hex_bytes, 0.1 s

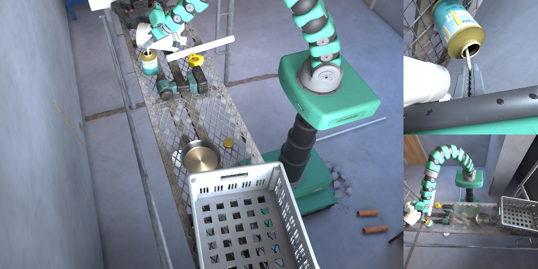R -248 917 1158, -70 71 6, -42 -34 -85, 4. Camera 1055, -1 81 59, 100 2 0

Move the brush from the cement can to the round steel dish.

747815756800800800FFF
